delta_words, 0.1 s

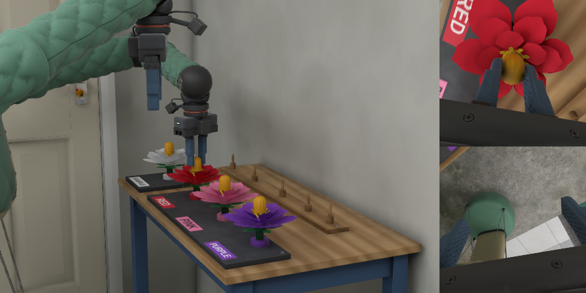R -122 203 1344, 0 100 0, 4 0 -100, 110. L -66 449 1880, 0 100 0, 78 0 63, 26. Camera 565, 0 21 98, 100 1 0

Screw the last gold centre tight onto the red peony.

R right 0 tipaway 0 L right 0 ccw 11 open 15
